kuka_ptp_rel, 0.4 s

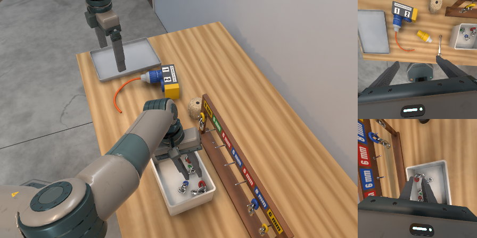R joints -57 134 45 99 -93 74 -12, 664 -440 130, 20 -33 -92, -83 45 -33, 29. L joints 116 7 -93 72 115 -98 66, 624 -29 319, 0 0 -100, 0 -100 0, 128. Torso joints 596. Camera 417 -736 900, 34 51 -79, 84 -55 0

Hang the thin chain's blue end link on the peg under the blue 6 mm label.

R: PTP_REL {A1 -2.10, A2 0.07, A3 3.01, A4 -3.13, A5 8.55, A6 -0.26, A7 10.11}
